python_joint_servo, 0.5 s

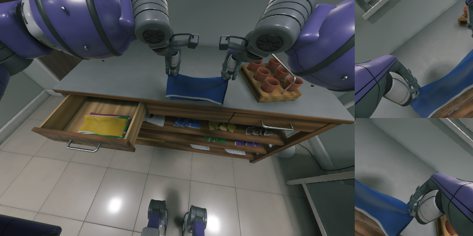R joints 115 44 -77 115 54 -86 69, 552 -113 957, 2 0 -100, 100 0 2, 0, tips 18 49 120, 24 60 126, 4 56 124, -13 53 122. L joints 124 39 -88 114 57 -81 74, 550 74 957, 2 -1 -100, -100 5 -2, 0, tips 17 -48 121, 22 -59 126, 4 -55 124, -13 -52 122. Torso joints 359. Base. Head 8 56. Camera 177 10 1226, 55 8 -83, 14 -99 0
right.servo_j([2.011, 0.759, -1.348, 2.009, 0.935, -1.506, 1.207])
right.gripper.move(0.000)
right.move_thumb(0.018, 0.049, 0.120)
right.move_index(0.024, 0.060, 0.126)
right.move_middle(0.004, 0.056, 0.124)
right.move_ring(-0.013, 0.053, 0.122)
left.servo_j([2.167, 0.677, -1.535, 1.982, 0.995, -1.410, 1.293])
left.gripper.move(0.000)
left.move_thumb(0.017, -0.048, 0.121)
left.move_index(0.022, -0.059, 0.126)
left.move_middle(0.004, -0.055, 0.124)
left.move_ring(-0.013, -0.052, 0.122)
torso.move(0.359)
base.move(0.000, 0.000, 0.000)
head.move(0.140, 0.978)

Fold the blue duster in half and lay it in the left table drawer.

right.servo_j([2.032, 0.766, -1.366, 2.022, 0.950, -1.505, 1.219])
right.move_thumb(0.019, 0.067, 0.110)
right.move_index(0.020, 0.041, 0.118)
right.move_middle(0.005, 0.050, 0.121)
left.servo_j([2.189, 0.681, -1.554, 1.997, 1.009, -1.409, 1.309])
left.move_thumb(0.019, -0.068, 0.110)
left.move_index(0.020, -0.039, 0.117)
left.move_middle(0.005, -0.049, 0.121)
left.move_ring(-0.013, -0.053, 0.122)
torso.move(0.358)
head.move(0.139, 0.976)
